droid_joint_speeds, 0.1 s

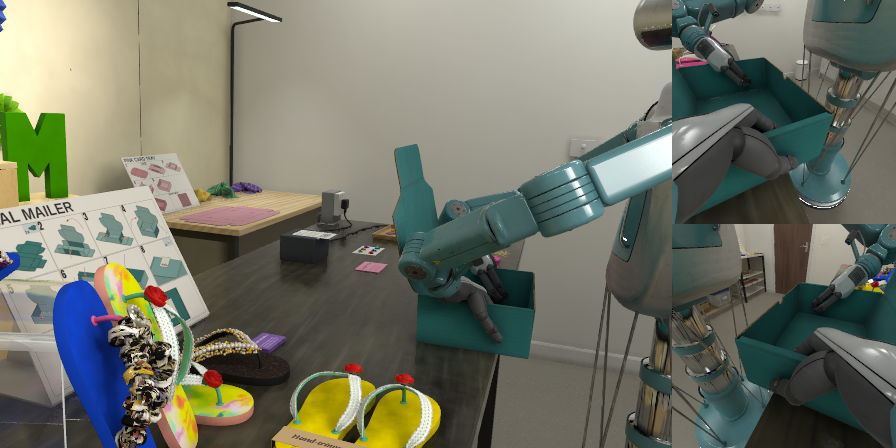R joints 52 18 -65 62 99 -89 -46, 351 -72 939, -61 -10 -79, -8 99 -7, 3, tips 18 38 123, 17 56 123, 4 57 122. L joints 67 37 -97 66 126 -80 -63, 343 207 938, -62 11 -78, 7 99 8, 5, tips 15 -37 124, 22 -57 126, 4 -57 125. Torso joints 440. Base. Camera 294 1310 1337, 32 -93 -19, -94 -33 4

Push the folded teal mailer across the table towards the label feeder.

[0.00, 0.12, 0.04, 0.31, 0.02, -0.02, 0.20, 1.00, 0.000, 0.000, 0.000, 0.000, 0.000, 0.000, 0.000, 0.000, 0.000, 0.01, 0.03, 0.00, 0.07, -0.01, 0.03, 0.03, 1.00, 0.005, -0.027, -0.021, -0.003, 0.020, -0.015, 0.000, 0.000, 0.000, 0.000, 0.000, 0.000, 0.00]
